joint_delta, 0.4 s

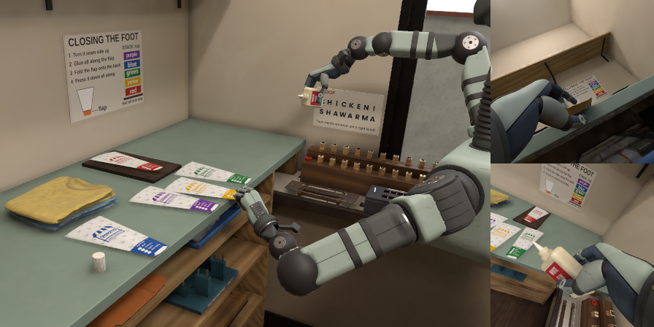R joints 158 19 23 85 13 -37 3, 582 -142 1035, -1 41 -91, 100 -1 -1, 23, tips 12 18 105, 18 54 105, 3 53 106, -11 53 103. L joints 56 50 78 102 -72 15 -118, 586 182 802, 91 -33 -24, -29 -10 -95, 15, tips 13 -20 105, 13 -59 106, 5 -36 63, -8 -34 56. Torso joints 532. Base. Camera -125 1078 1331, 58 -74 -35, -78 -63 4

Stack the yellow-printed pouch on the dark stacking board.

R501500500500500499500485t500515497i500493498m501495498r501498499 L500500500501500501499487t500491500i500510500m500500500r500500500 B500500500
